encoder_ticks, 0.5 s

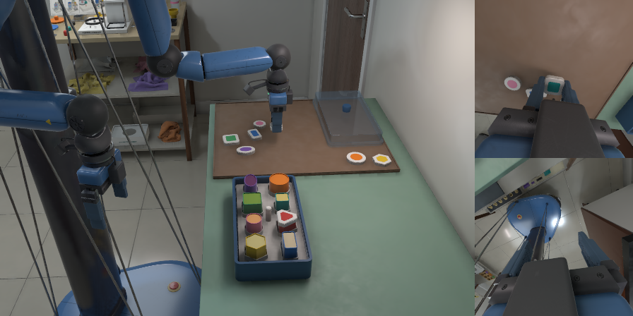R joints 4 -49 142 0 -93 -4, 150 -221 166, 0 0 -100, 0 -100 0, 94. L joints 22 1 92 0 -93 -8, 414 351 71, 0 1 -100, 24 -97 -1, 36. Torso joints 812. Base. Camera 607 -883 793, -21 80 -56, 97 23 -3
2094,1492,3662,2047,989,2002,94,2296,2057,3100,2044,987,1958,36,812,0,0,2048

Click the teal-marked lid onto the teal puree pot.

2095,1492,3662,2048,989,2001,94,2078,2055,3128,2049,962,2179,25,812,0,0,2048
